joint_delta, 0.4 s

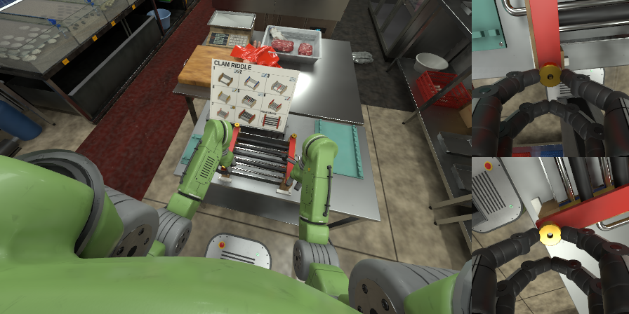R joints -6 -18 44 92 105 165 133, 419 -161 121, 0 0 -100, 93 -37 0, 18, tips 17 -17 146, 18 17 146, -18 5 141, -18 -5 142. L joints -9 -43 87 60 132 131 -136, 409 146 122, 0 0 -100, -13 -99 0, 17, tips 19 16 146, 18 -17 146, -18 -6 142, -18 4 142. Torso joints 779. Base. Head 13 60. Camera 98 16 801, 49 11 -87, 23 -97 0

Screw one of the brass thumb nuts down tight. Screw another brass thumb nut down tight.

R498495505501497503559485t501526487i497462478m500478487r500522487 L502492509496505490446485t499474487i501537478m500523486r500477486 B500500500 E499499
